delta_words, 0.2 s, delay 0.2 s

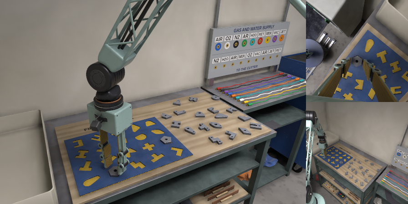R -135 566 632, 0 100 0, -84 0 54, 52. Base. Camera 1485, 0 45 89, 100 0 0

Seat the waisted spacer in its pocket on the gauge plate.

R right 40 up 21 away 49 ccw 3 close 3 B500500500
